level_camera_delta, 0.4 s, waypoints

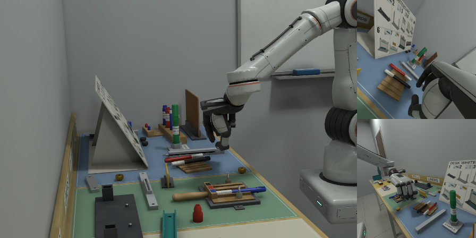R 107 409 1478, 1 97 22, -34 -21 92, 13, tips 24 42 154, 25 91 156, 9 62 106, -14 57 93, -30 55 84. Base. Camera 483, -1 21 98, 100 3 0

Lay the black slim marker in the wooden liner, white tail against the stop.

R477528556504493511499t500500500i500500500m500500500r500501499l501500499 B500500500
